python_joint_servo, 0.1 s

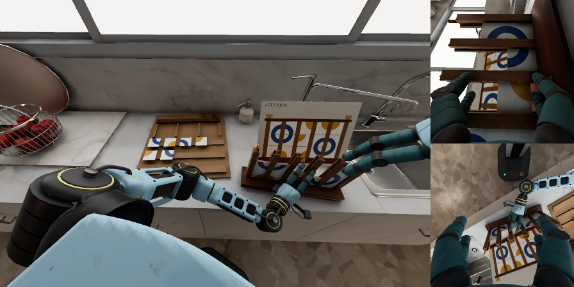R joints -37 135 68 110 -51 94 150, 380 -160 1306, 0 0 -100, 0 100 0, 112, tips 19 -66 131, 19 66 131, -19 66 131, -19 -66 131. L joints 40 7 -92 81 -57 -66 106, 525 -99 1019, 96 -27 2, 2 0 -100, 97, tips 18 57 131, 19 -56 131, -19 -56 131, -19 59 130. Torso joints 834. Base. Head 32 49. Camera 120 40 1532, 56 35 -75, 52 -85 0
right.servo_j([-0.649, 2.364, 1.190, 1.928, -0.882, 1.648, 2.620])
right.gripper.move(0.112)
right.move_thumb(0.019, -0.066, 0.131)
right.move_index(0.019, 0.066, 0.131)
right.move_middle(-0.019, 0.066, 0.131)
right.move_ring(-0.019, -0.066, 0.131)
left.servo_j([0.692, 0.130, -1.602, 1.410, -0.989, -1.155, 1.846])
left.gripper.move(0.097)
left.move_thumb(0.018, 0.057, 0.131)
left.move_index(0.019, -0.056, 0.131)
left.move_middle(-0.019, -0.056, 0.131)
left.move_ring(-0.019, 0.059, 0.130)
torso.move(0.834)
base.move(0.000, 0.000, 0.000)
head.move(0.550, 0.849)

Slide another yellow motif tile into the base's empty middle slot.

left.servo_j([0.681, 0.126, -1.607, 1.411, -0.996, -1.163, 1.844])
left.move_index(0.019, -0.057, 0.131)
left.move_middle(-0.019, -0.056, 0.132)
left.move_ring(-0.019, 0.057, 0.131)
